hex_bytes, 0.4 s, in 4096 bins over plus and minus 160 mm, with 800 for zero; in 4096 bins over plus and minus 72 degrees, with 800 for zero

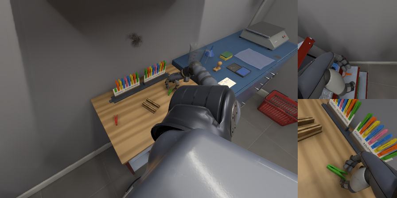R 160 642 607, -3 100 -7, -90 0 44, 29, tips 15 25 125, 24 70 126, 6 69 126, -10 41 66, -22 39 59. L -610 452 -108, 0 100 0, 93 0 -35, 36, tips 15 -21 124, 24 -72 125, 6 -73 125, -10 -40 66, -21 -39 60. Base. Head -58 52. Camera 664, 0 79 62, 100 0 0

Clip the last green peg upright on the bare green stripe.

7FC7FF8457FD7FA7F7DE380285080080179280280079B8018008008008008008008008008008008008009F5800800800800800800800800800800800800800800800800800800800800
